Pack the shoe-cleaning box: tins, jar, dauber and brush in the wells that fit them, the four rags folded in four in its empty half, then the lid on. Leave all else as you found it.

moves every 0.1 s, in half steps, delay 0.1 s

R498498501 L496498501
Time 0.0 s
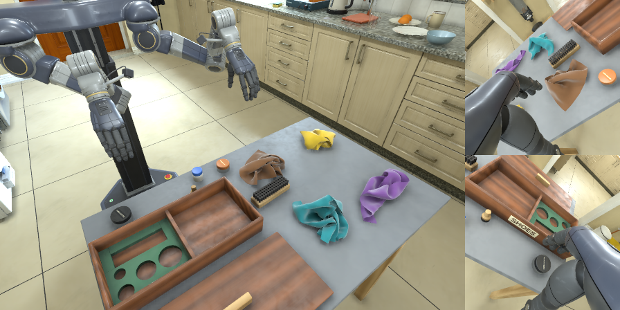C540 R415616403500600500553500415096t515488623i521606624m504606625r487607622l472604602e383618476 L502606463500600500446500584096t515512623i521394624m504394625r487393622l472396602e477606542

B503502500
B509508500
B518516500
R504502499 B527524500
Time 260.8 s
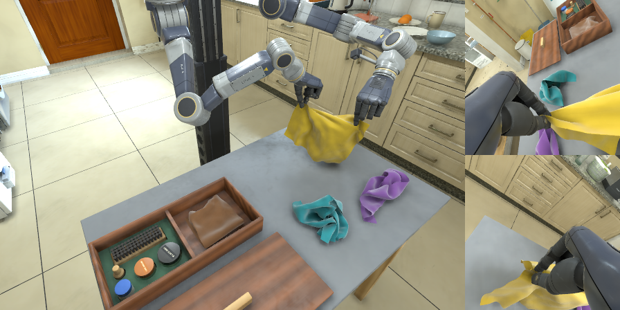C540 R560612454509600504589490545000t514537626i517550625m506545563r490543556l478542551e467600424 L591609416491599489563514576000t511460626i517452625m507455563r490457556l478458551e607570516

R519452542501498497500 L513460525500510500500
R517452545503498495500 L513460525500510500500
R518452547503498495500 L512460523500512500500
R516456541 L511462521500510500500
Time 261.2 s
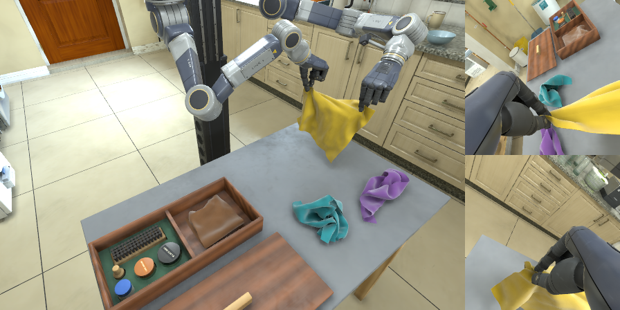C540 R565601463511599506588488546000t514537626i517550625m506545563r490543556l478542551e476594422 L594600422490599490570514570000t510460626i517452625m507455563r490457556l478458551e609566518

R508472525 L506476513500506500500
hold
R496498501502498499500
hold
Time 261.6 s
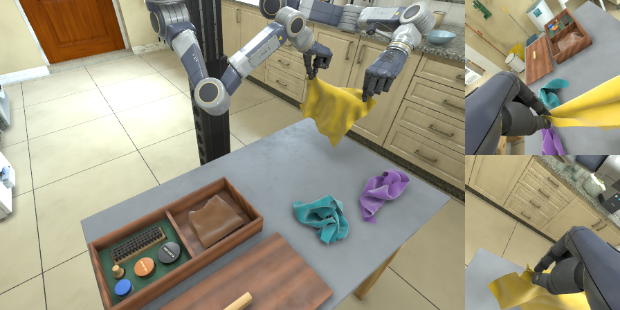C540 R568595469512599506588487546000t514537626i517551625m506545563r490543556l478542551e482590423 L596595425490599491573514567000t510460626i517452625m507455563r490457556l478458551e609563518

hold
hold
hold
hold
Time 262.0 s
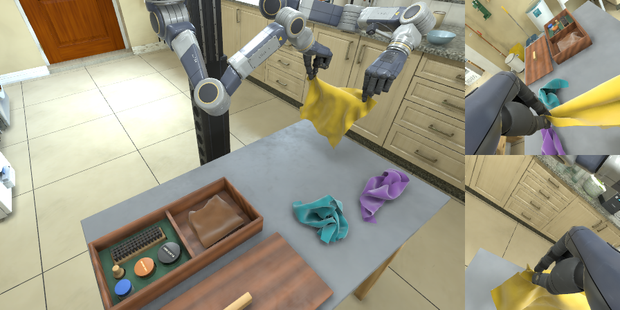C540 R568595469512599507587486547000t514537626i517551625m506545563r490543556l478542551e482590423 L596595425489599491573514567000t510460626i517452625m507455563r490457556l478458551e609563518

hold
hold
hold
hold
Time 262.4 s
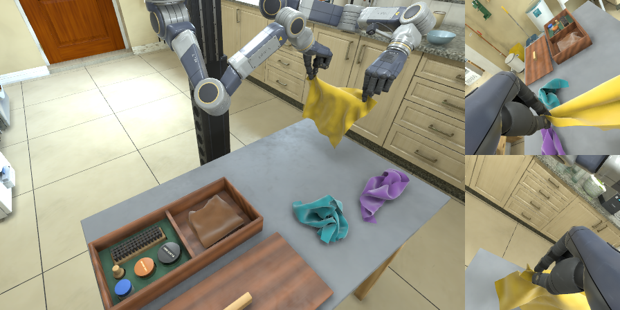C540 R568595469512599507587486547000t514537626i517551625m506545563r490543556l478542551e482590423 L596595425489599491573514567000t510460626i517452625m507455563r490457556l478458551e609563518

hold
hold
hold
hold
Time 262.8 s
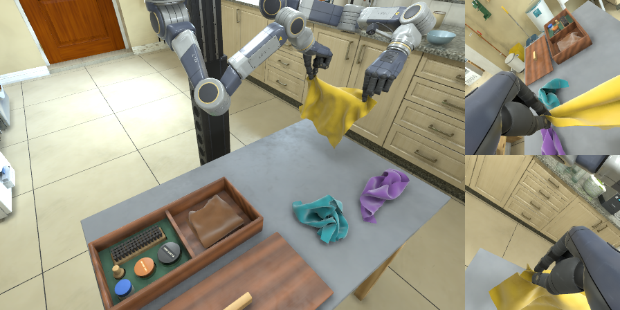C540 R568595469512599507587486547000t514537626i517551625m506545563r490543556l478542551e482590423 L596595425489599491573514567000t510460626i517452625m507455563r490457556l478458551e609563518

hold
hold
hold
hold
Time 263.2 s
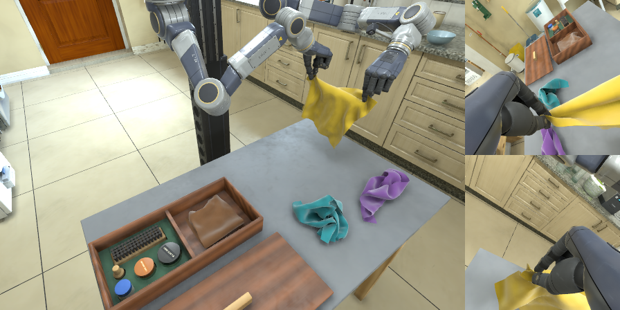C540 R568595469512599507587486547000t514537626i517551625m506545563r490543556l478542551e482590423 L596595425489599491573514567000t510460626i517452625m507455563r490457556l478458551e609563518

hold
hold
hold
hold
